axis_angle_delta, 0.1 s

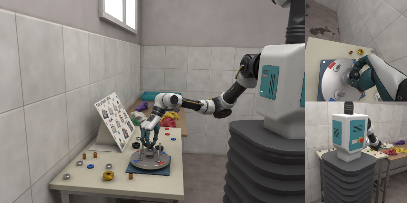R 415 -335 960, -1 1 -100, 79 61 -1, 29, tips 15 25 124, 24 68 126, 6 70 125, -10 41 57, -21 40 52. Base. Camera 570 702 1379, -15 -97 -20, -99 15 2

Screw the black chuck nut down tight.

position: 0.1 0.0 -0.1; rotation: -0.01 -0.01 -1.00 26.2; gripper: 1.4; thumb: 0.1 1.1 -0.2; index: -0.1 -0.5 -0.1; middle: 0.0 -0.7 -0.2; ring: 0.0 0.1 -0.1; little: 0.0 0.1 -0.1
base: 0.0 0.0 0.0
